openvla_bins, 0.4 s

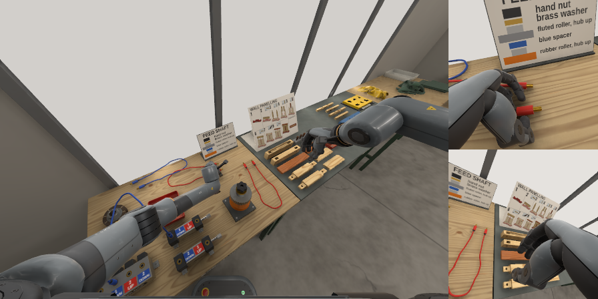R 308 12 544, 0 70 71, 0 -71 70, 27, tips 17 25 124, 25 68 124, 6 69 125, -15 69 121. L -38 133 915, 42 45 79, 61 50 -61, 15, tips 17 -25 107, 26 -68 109, 6 -44 75, -13 -40 67. Base. Camera 748, 0 -70 -71

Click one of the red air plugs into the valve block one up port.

128 128 128 128 128 128 73 128 128 128 128 128 128 128 128 128 128 128 128 128 129 129 128 128 128 40 128 128 128 128 128 128 128 128 128 128 129 128 128 128 128
